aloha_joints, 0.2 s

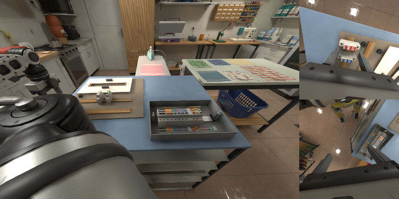R joints 159 17 -106 85 -26 103 -114, 279 -42 443, 0 0 -100, 0 100 0, 110. L joints 91 138 -86 88 89 -94 -90, 9 669 108, 0 0 -100, 64 77 0, 57. Torso joints 455. Base. Head 48 39. Camera 97 64 429, 52 58 -63, 74 -67 0
[1.584, 2.411, -1.509, 1.535, 1.557, -1.642, -1.566, 0.52, 2.770, 0.298, -1.855, 1.489, -0.451, 1.806, -1.984, 1.00, 0.455, 0.000, 0.000, 0.000, 0.839, 0.681]

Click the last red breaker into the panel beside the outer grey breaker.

[1.613, 2.409, -1.581, 1.525, 1.537, -1.589, -1.560, 0.52, 2.770, 0.296, -1.854, 1.487, -0.451, 1.806, -1.984, 1.00, 0.455, 0.000, 0.000, 0.000, 0.839, 0.680]
